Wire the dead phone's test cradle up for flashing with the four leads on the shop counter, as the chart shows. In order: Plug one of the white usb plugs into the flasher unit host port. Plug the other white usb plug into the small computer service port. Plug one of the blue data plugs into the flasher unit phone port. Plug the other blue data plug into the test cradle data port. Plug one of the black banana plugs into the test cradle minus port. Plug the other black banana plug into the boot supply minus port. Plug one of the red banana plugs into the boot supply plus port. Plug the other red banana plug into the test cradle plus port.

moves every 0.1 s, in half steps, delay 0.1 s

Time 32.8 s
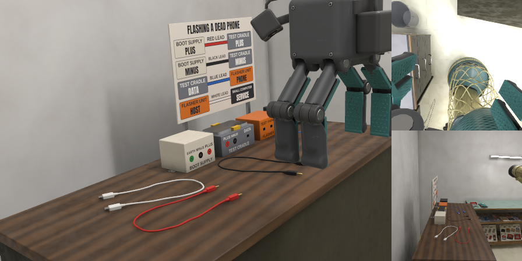C514 R535535357500600500573500568112e615472447

hold
B503500500
B511500500
B521500500
B532500500
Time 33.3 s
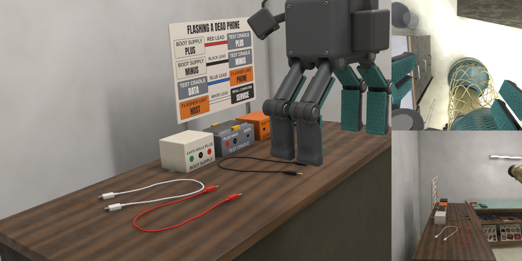C514 R534535359499600500573500568112e613472449

B542500500
B550500500
B557500500
B562500500
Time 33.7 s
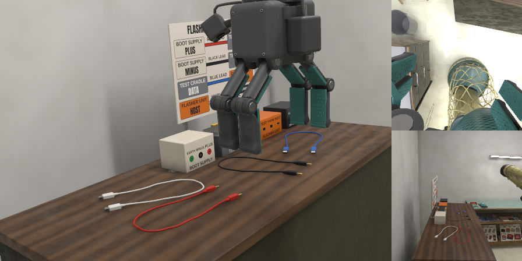C514 R521535373500600500573500568112e602472461

B565500500
B566500500
B565500500
B561500500
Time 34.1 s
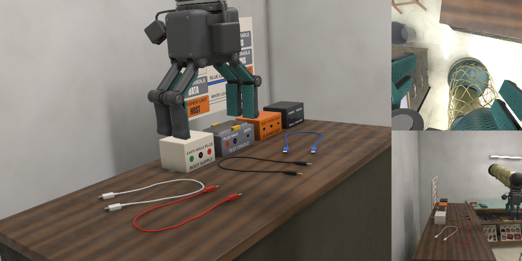C514 R502535394500600500573500568112e584472481

B557500501
B550500501
B542500500
B532500500
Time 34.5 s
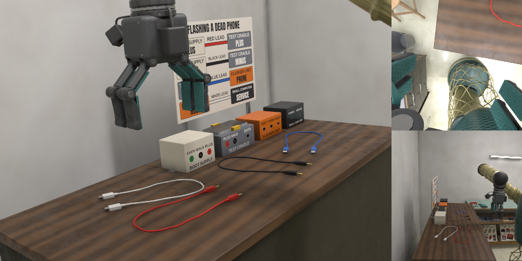C514 R486535411500600500573500568112e567472499

B521500500
B510500500
hold
hold
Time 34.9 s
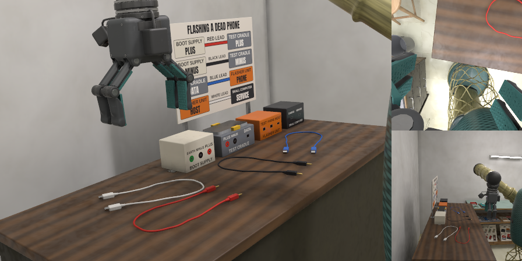C514 R481535416500600500573500568112e560472506

hold
hold
hold
R498500499
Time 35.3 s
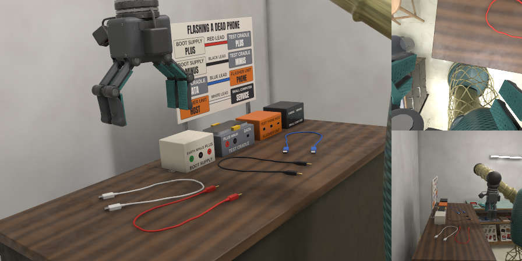C514 R481535416500600500573500568112e560472507

R494502498500502503500
R488506499500502507500
R483508500500504510500
R478510499499506512500
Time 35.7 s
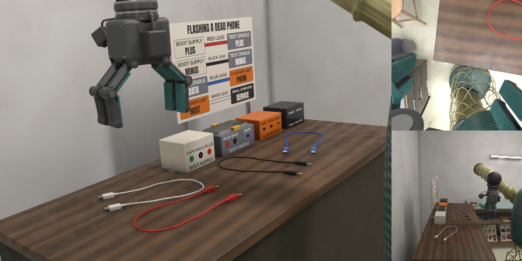C514 R479536416497600500574503567112e560472506

R474512498498506516500e498508506
R468512499499506519500e499512509
R464512499497506520500e498510506
R459512495495506524500e498506506
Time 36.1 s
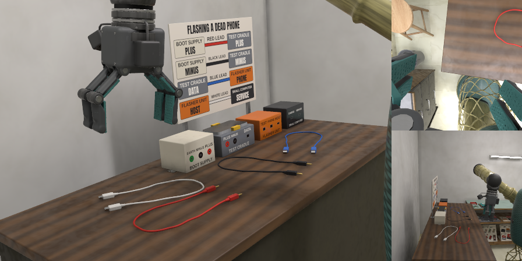C514 R473538416485599499576512564112e560473507

R457512491496506526500e500506507
R454512491494506528500e500508507
R453510490492504531500e499512509
R451506486491502533500
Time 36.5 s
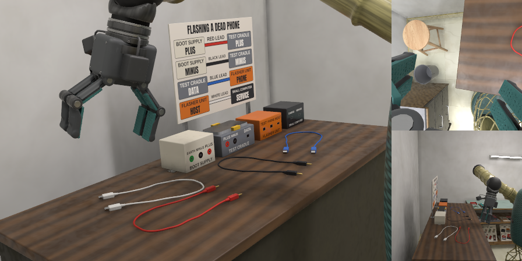C514 R464541414467594496575529559112e559475508

R450502481488502533500
R452496475485500534500
R454492471484496535500
R457484471483492537500
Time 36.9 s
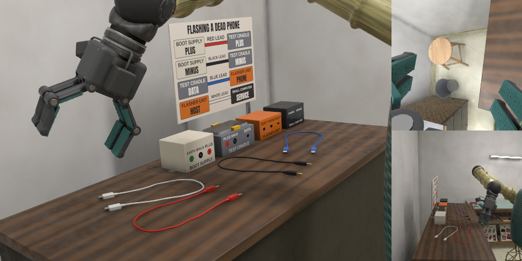C514 R453541409445583488566551555112e559477509

R460476466480490537500e504512515
R465468462477486538500e505510514
R469458460477482538500e507510515
R477450461479478536500e507512518
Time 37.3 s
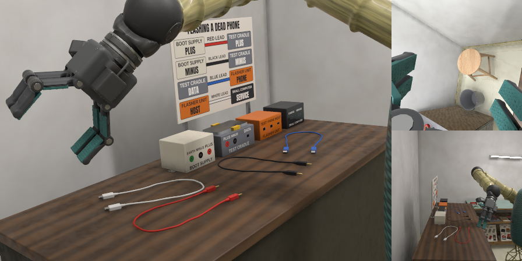C514 R445536402427563472545574550112e559480512

R484442464480476535500e509514519
R493438465480472535500e509516521
R503436465482468534500e511514523
R512438467485466531500e511514523
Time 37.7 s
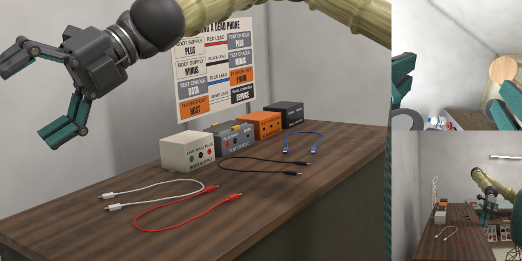C514 R442523394422538451515588544112e560482515

R522442469489464529500e512516524
R534452473493460527500e512518524
R545464476496458522500e512518524
R551478480501456518500e512518524
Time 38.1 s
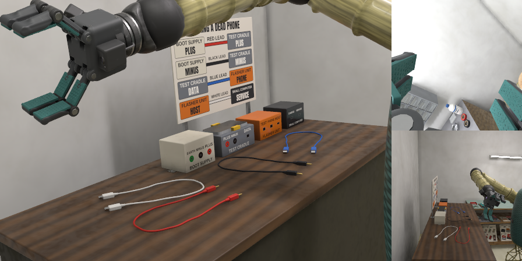C514 R448512388432520429486591538112e563483519

R557490487507456515500
R562506493512458511500e513514519
R564518500516458509500e512516521
R565532510521460505500e513514519
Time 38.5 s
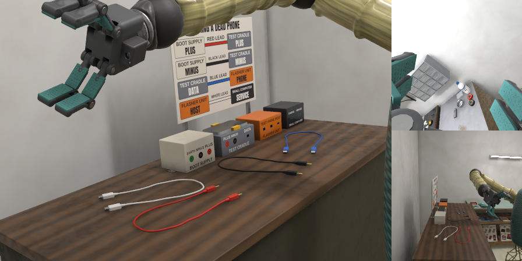C514 R460511385455519413466587536112e566486523

R560544519526462502500e513510517
R558554530530464500500e511510515
R552560540534468498500e512508514
R546564549538474495500e512508514
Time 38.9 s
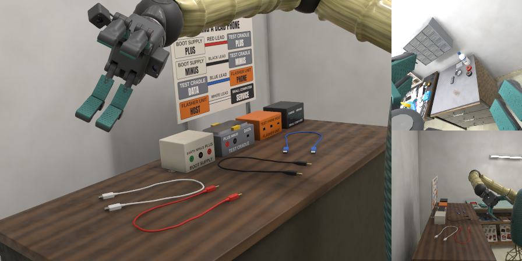C514 R473521390478535409454578542112e569488528

R540568557539478494500e510506510
R535568568542480493500e512504511
R529568576543484492500e512506511
R523564581543488492500e510506510
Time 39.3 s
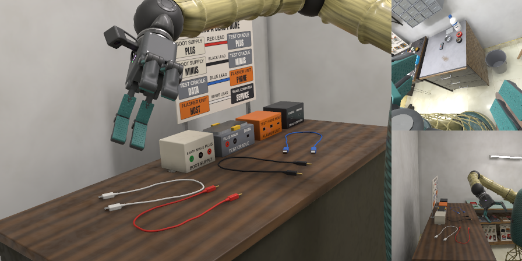C514 R481535403493560421449566555112e572491531

R518560585545492493500e510504510
R512552588545496493500e510504510
R508548590544500495500e510502507
R506542591542502493500e508502506
